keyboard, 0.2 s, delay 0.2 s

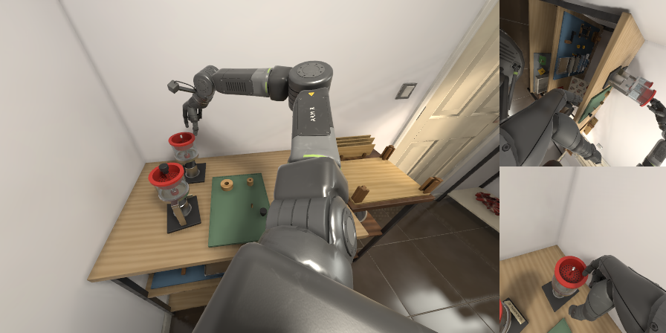R -238 321 613, -17 98 -13, -62 -1 78, 43, tips 15 7 125, 15 87 126, 6 44 74, -10 40 66, -21 39 60. L -259 531 -6, 45 -41 79, 8 -86 -50, 96, tips 15 12 123, 21 -106 124, 4 -106 125, -13 -107 122, -28 -104 102. Base. Head -63 41. Camera 1481, 0 65 76, 100 0 0

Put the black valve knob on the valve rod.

R> d35 f15 s22 i1 q1 l1 x10 thumb 0 1 0
